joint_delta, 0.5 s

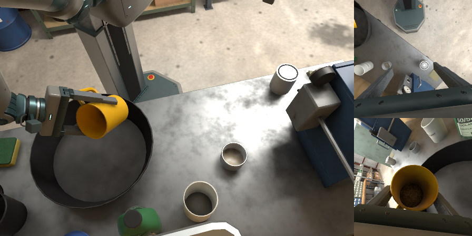R joints 149 33 108 137 64 73 -120, 307 -430 1055, 56 59 -58, -10 -65 -76, 99. L joints 133 6 -106 69 -47 97 -121, 583 -19 1327, 0 0 -100, 0 100 0, 128. Torso joints 720. Camera 679 -612 1697, -27 39 -88, 85 53 -2

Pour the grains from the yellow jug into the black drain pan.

R450619525447466661823490 L500501500501500500500500
